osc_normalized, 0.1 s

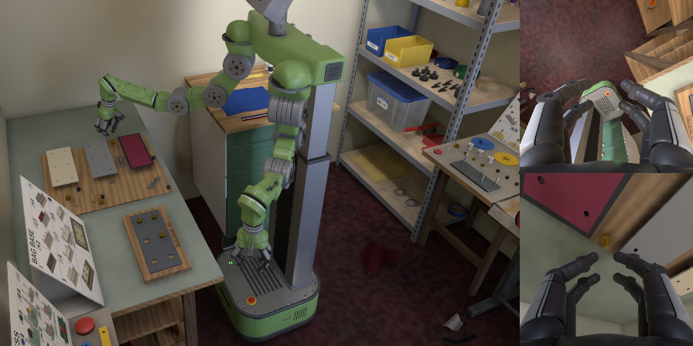R 578 -557 895, 15 -19 -97, 79 61 0, 20, tips 19 -18 147, 18 18 147, -18 18 147, -18 -18 147. L 326 471 945, 0 0 -100, 85 -52 0, 40, tips 18 28 147, 18 -28 146, -18 -28 146, -18 28 146. Base. Camera 763 1345 2031, -37 -71 -60, -90 43 4

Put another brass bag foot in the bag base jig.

[-0.004, 0.004, -0.044, 0.000, 0.000, 0.000, 0.68, 0.000, 0.000, 0.000, 0.000, 0.000, 0.000, 0.000, 0.000, 0.000, 0.000, 0.000, 0.000, 0.000, 0.000, 0.000, 0.000, 0.000, 0.000, 0.37, 0.000, 0.000, 0.000, 0.000, 0.000, 0.000, 0.000, 0.000, 0.000, 0.000, 0.000, 0.000, 0.000, 0.000, 0.000]
